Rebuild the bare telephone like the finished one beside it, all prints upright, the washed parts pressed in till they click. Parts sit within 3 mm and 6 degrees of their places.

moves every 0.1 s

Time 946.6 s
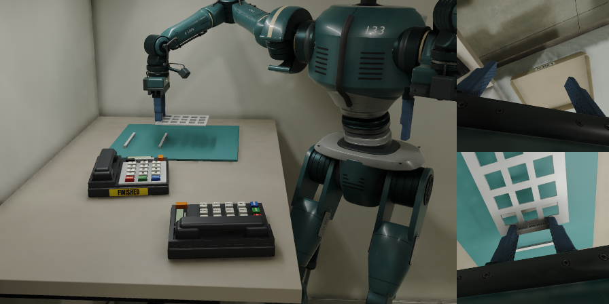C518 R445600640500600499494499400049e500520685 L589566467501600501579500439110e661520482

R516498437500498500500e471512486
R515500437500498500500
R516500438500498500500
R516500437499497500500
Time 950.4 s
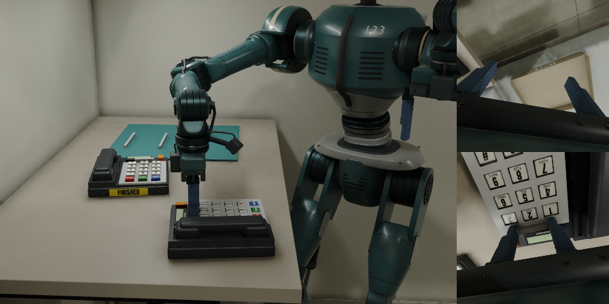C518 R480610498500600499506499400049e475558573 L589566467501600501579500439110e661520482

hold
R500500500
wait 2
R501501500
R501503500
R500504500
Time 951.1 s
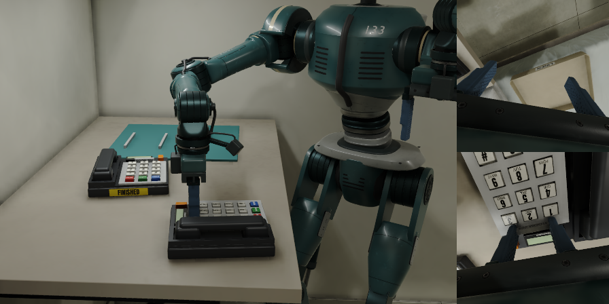C518 R480611498500600499506499400049e475558573 L589566467501600501579500439110e661520482

R500503500500500500539
hold
R500501500
hold
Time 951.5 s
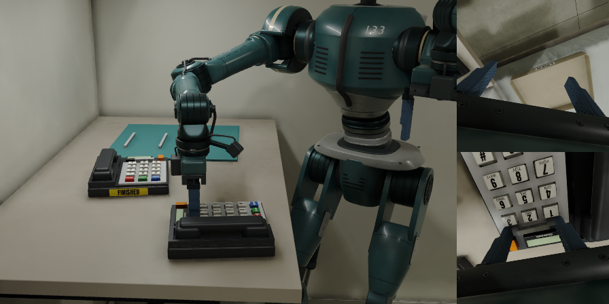C518 R480612498500600499506499400072e475558573 L589566467501600501579500439110e661520482

hold
hold
R502500500
R512498501
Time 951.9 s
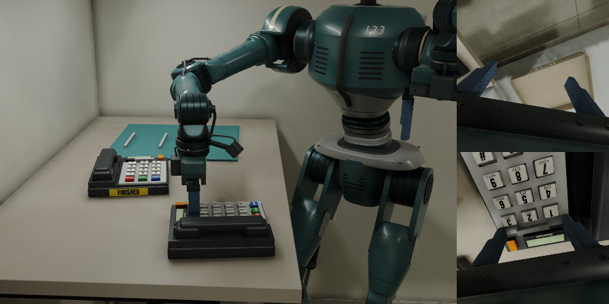C518 R480612498500600499506499400088e475558573 L589566467501600501579500439110e661520482

R524497502
R534498503
R538500503
R530502502
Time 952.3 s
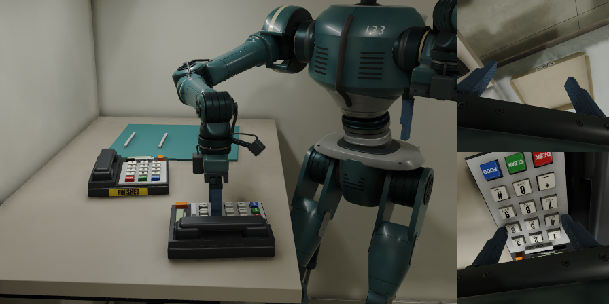C518 R493611499500600499506499400088e476560573 L589566467501600501579500439110e661520482

R517505501
R506512501
R502517500
R501521500
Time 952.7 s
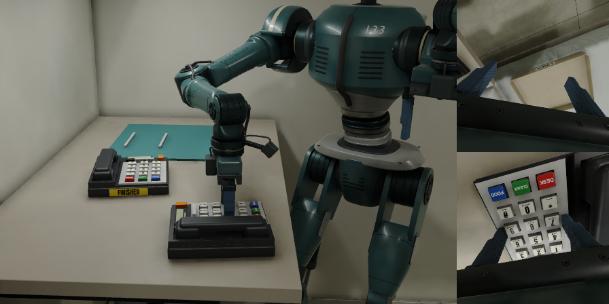C518 R497613499500600499506499400088e477561572 L589566468500600500579500439110e661520482

R501523501
R501523500
R501521500
R501511500
R501500500
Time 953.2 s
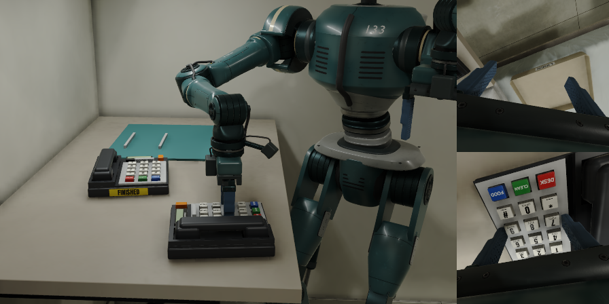C518 R497613499500600499506499400088e477561572 L589566468500600500579500439110e662520482

R501498500
R501497500
hold
hold
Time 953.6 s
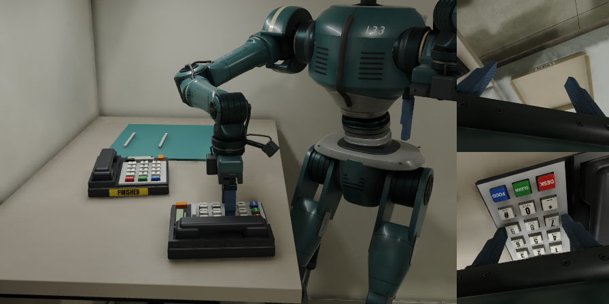C518 R498612499500600499506499400088e477560572 L589566467501600501579500439110e662520482

hold
hold
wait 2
R499501500
hold
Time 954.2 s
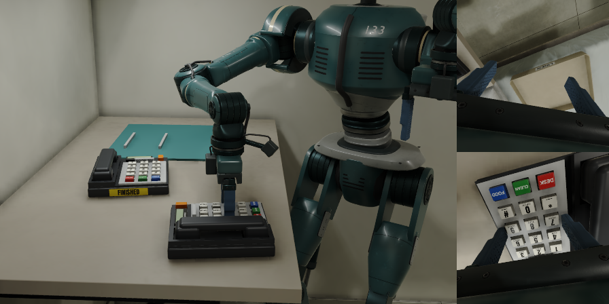C518 R497612499500600499506499400088e477560572 L589566467501600501579500439110e661520482

hold
hold
R500486500
R500472500
R500460500
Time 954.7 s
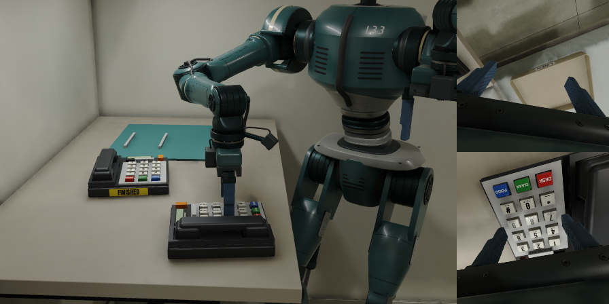C518 R497606499500600499506499400088e476558572 L589566467501600501579500439110e661520482

R500457500
R500456500
R500460500
R500471500e498480498
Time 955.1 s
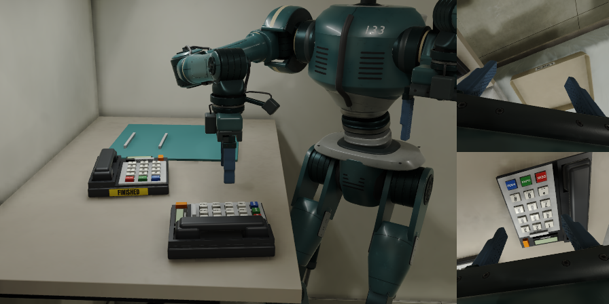C518 R497589499500600499506499400088e475549570 L589566467501600501579500439110e661520482

R500483500e498485500
R499492500e499491500
hold
hold
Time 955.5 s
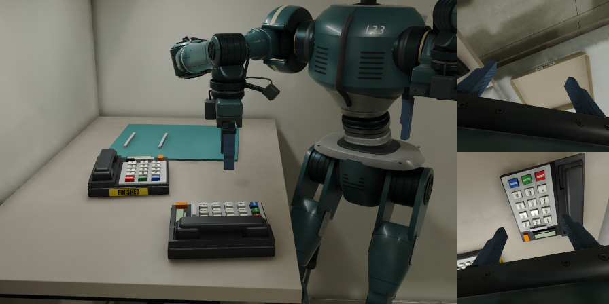C518 R497584499500600499506499400088e474545570 L589566467501600501579500439110e661520482

hold
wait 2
R501500500
hold
hold
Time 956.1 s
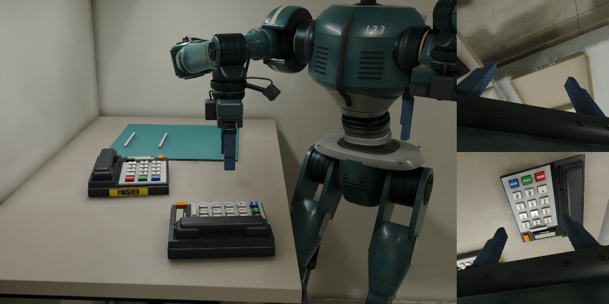C518 R497584499500600499506499400088e475545570 L589566467501600501579500439110e661520482

hold
hold
hold
hold
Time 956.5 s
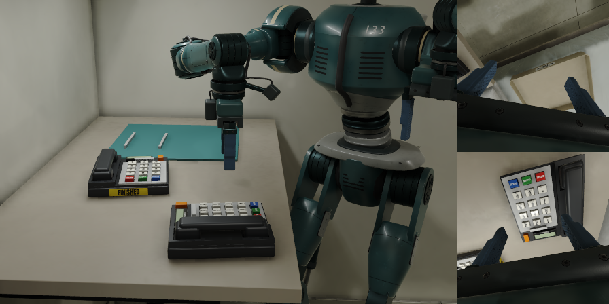C518 R497584499500600499506499400088e475545570 L589566467501600501579500439110e661520482

hold
hold
hold
hold
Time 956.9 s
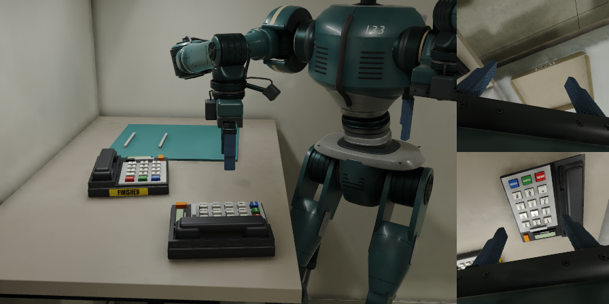C518 R497584499500600499506499400088e475545570 L589566467501600501579500439110e662520482

done
